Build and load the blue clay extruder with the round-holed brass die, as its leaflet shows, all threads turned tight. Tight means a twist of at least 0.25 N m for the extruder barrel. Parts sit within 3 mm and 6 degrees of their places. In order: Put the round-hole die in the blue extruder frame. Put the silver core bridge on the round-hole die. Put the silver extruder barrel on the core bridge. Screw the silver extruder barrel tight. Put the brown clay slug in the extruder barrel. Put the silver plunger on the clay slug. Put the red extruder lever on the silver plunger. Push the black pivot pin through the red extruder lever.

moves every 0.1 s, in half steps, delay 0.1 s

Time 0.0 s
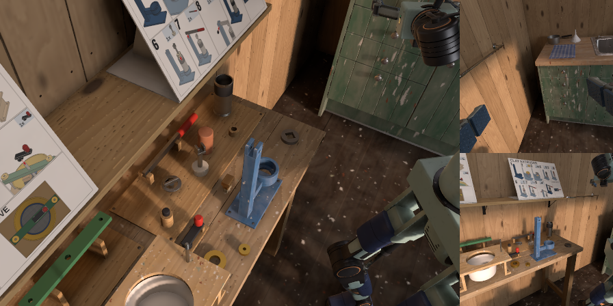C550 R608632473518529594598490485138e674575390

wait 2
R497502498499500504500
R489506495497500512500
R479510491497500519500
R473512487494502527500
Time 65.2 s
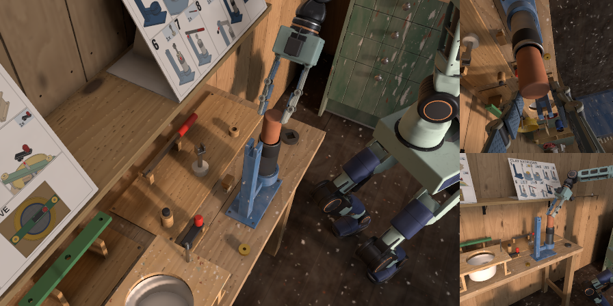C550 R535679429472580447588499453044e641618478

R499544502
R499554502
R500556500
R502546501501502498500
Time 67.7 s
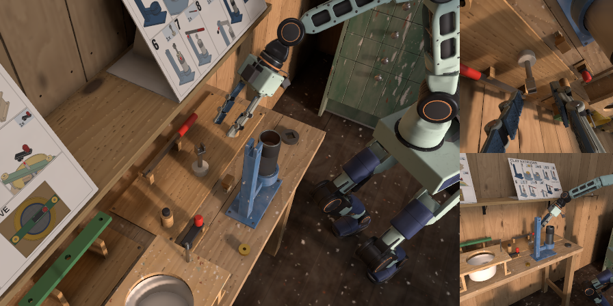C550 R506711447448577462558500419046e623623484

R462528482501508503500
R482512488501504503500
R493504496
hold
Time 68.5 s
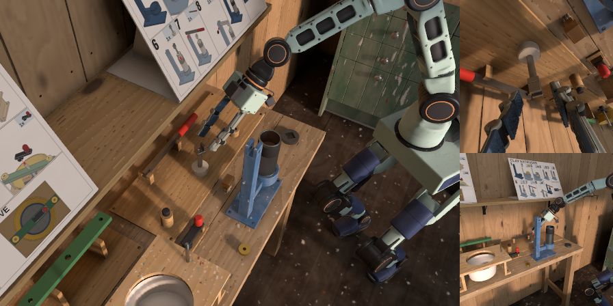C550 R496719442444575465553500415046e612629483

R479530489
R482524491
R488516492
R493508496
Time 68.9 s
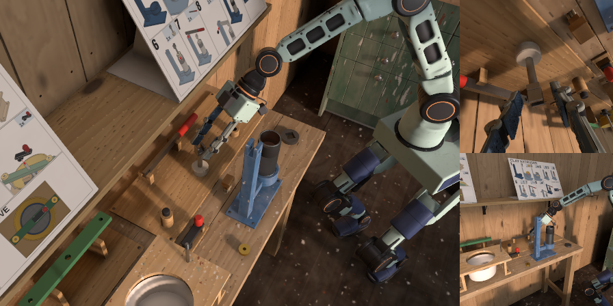C550 R492725440444575465553500415046e607632482

hold
R500500500500498500500
R500500500500498500460
R500500500500500500460
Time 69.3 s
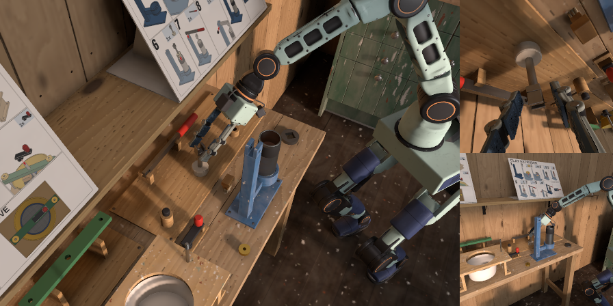C550 R492726439445575465554500416046e606632483

R500500500500500500460
R500500500500500500463
hold
R500500500
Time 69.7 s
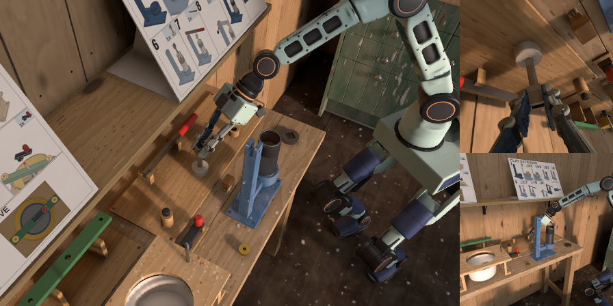C550 R492726439445575465554500416020e606632483

hold
hold
R506478499500504500500
R511454498501510498500
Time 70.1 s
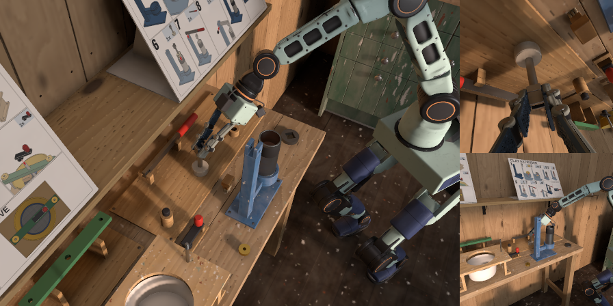C550 R492726439445575465554500416019e606632483

R524426492503522495500
R538414486507534493500
R546400484507542493500
R546398484506542494500
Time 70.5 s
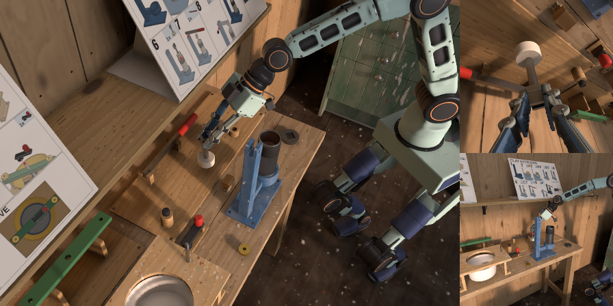C550 R497713438443578475540500408019e617626472

R542398487505540496500
R541398484507538497500
R544402481506538499500
R549404477506540502500
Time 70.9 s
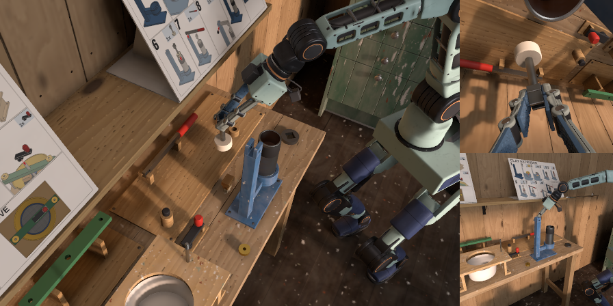C550 R507688434441581498509504400019e632621463

R558420469506544502500
R570438462507548504500
R576470456508548505500
R578492457509544508500
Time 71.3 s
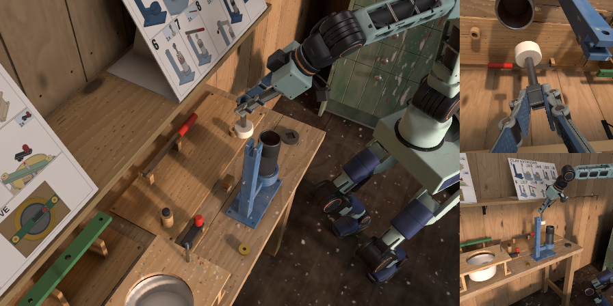C550 R521672427442579521476508403019e637621458

R563506465507534507500
R544508476504524505500
R522506488502514501500
hold
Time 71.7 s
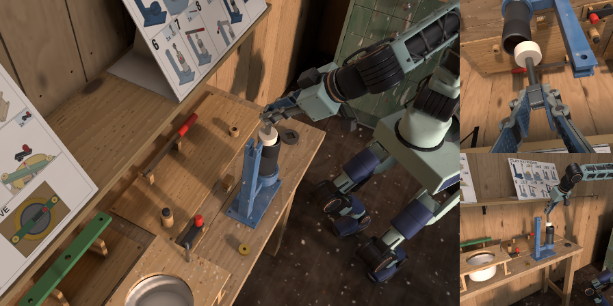C550 R533673421445575537454510412019e637622452

hold
hold
R502504511
R506508523500502500500
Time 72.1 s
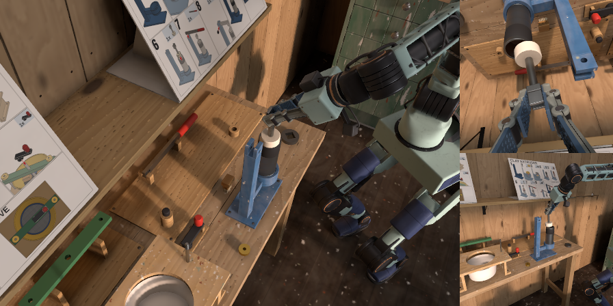C550 R533673420446575538453510412019e637622452

R506508528
R504508524500502500500
R502508516
R501508506
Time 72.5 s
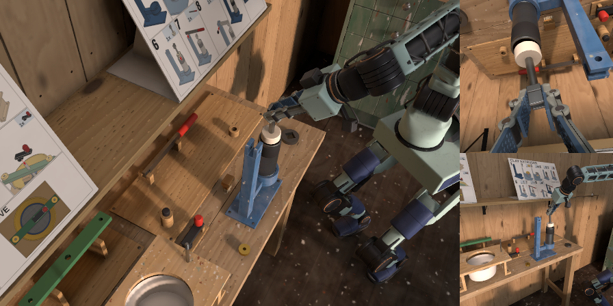C550 R534675425446575538452510413019e639620455

R499504497
R498502496
R498502496
R498502496499500502500
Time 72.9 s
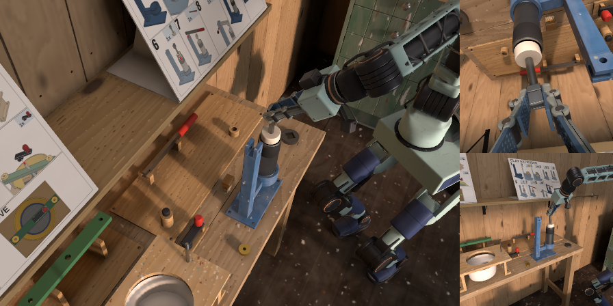C550 R534676426446575539452510413019e639621455

R500502500495500504500
R502502504492500505500
R503502507491500506500
R503504507491500506500
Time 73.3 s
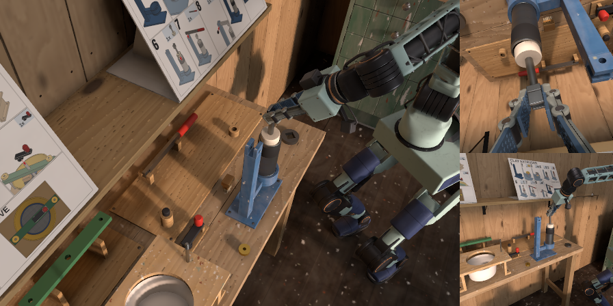C550 R534677426445575537452507413019e640620457

R503508507492500505500
R503512507493500503500
R502510504
hold
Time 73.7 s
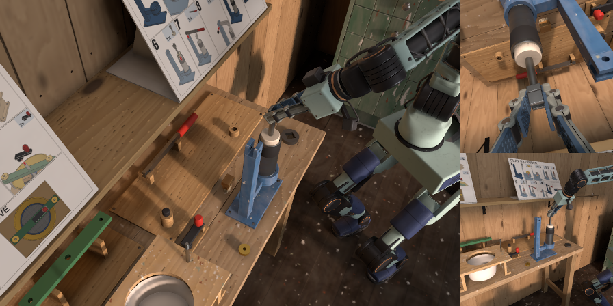C550 R535679428442575532452500412019e643619461

hold
hold
R502510501
R502520501
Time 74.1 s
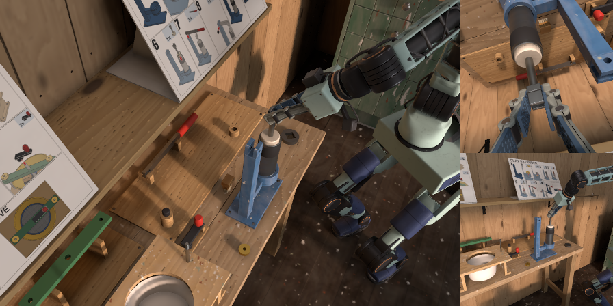C550 R535679428442575532452500413019e643619461

R500526500
R500524500
R500520500
R502512501
